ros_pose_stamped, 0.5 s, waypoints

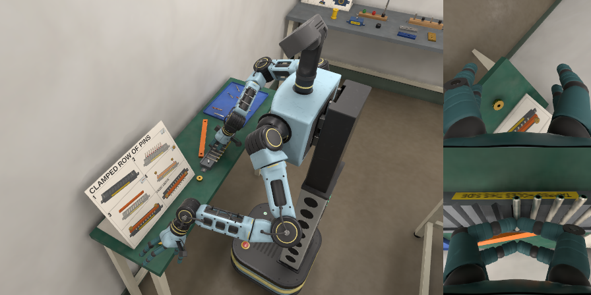R 407 3 31, 45 3 -89, -8 100 0, 0, tips 19 -7 109, 19 7 109, -19 6 107, -19 -6 107. L 240 600 83, 23 50 -84, 50 68 54, 112, tips 19 66 131, 19 -66 131, -19 -66 131, -19 66 131. Base. Camera -191 911 1134, 37 -59 -72, -85 -53 1
right_pose: {position: {x: 0.4070, y: 0.0029, z: 0.0309}, orientation: {x: -0.039, y: 0.972, z: 0.007, w: 0.233}}
right_gripper: {position: 0.0000}
right_thumb: {thumb_x: 0.0186, thumb_y: -0.0072, thumb_z: 0.1093}
right_index: {index_x: 0.0186, index_y: 0.0072, index_z: 0.1093}
right_middle: {middle_x: -0.0186, middle_y: 0.0059, middle_z: 0.1074}
right_ring: {ring_x: -0.0186, ring_y: -0.0060, ring_z: 0.1074}
left_pose: {position: {x: 0.2404, y: 0.6004, z: 0.0831}, orientation: {x: 0.284, y: 0.915, z: 0.282, w: 0.037}}
left_gripper: {position: 0.1117}
left_thumb: {thumb_x: 0.0186, thumb_y: 0.0661, thumb_z: 0.1311}
left_index: {index_x: 0.0186, index_y: -0.0660, index_z: 0.1311}
left_middle: {middle_x: -0.0186, middle_y: -0.0660, middle_z: 0.1311}
left_ring: {ring_x: -0.0186, ring_y: 0.0661, ring_z: 0.1310}
base: {forward: 0.0000, left: 0.0000, turn_left: 0.000}

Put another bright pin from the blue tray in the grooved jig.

right_pose: {position: {x: 0.4071, y: 0.0031, z: 0.0309}, orientation: {x: -0.039, y: 0.972, z: 0.007, w: 0.233}}
right_gripper: {position: 0.0079}
right_thumb: {thumb_x: 0.0186, thumb_y: -0.0124, thumb_z: 0.1093}
right_index: {index_x: 0.0186, index_y: 0.0122, index_z: 0.1092}
right_middle: {middle_x: -0.0186, middle_y: 0.0133, middle_z: 0.1085}
right_ring: {ring_x: -0.0186, ring_y: -0.0135, ring_z: 0.1084}
left_pose: {position: {x: 0.2405, y: 0.6003, z: 0.0831}, orientation: {x: 0.284, y: 0.916, z: 0.282, w: 0.038}}
left_index: {index_x: 0.0186, index_y: -0.0662, index_z: 0.1310}
left_middle: {middle_x: -0.0186, middle_y: -0.0662, middle_z: 0.1310}
left_ring: {ring_x: -0.0186, ring_y: 0.0662, ring_z: 0.1310}
base: {forward: 0.0000, left: -0.0001, turn_left: 0.000}
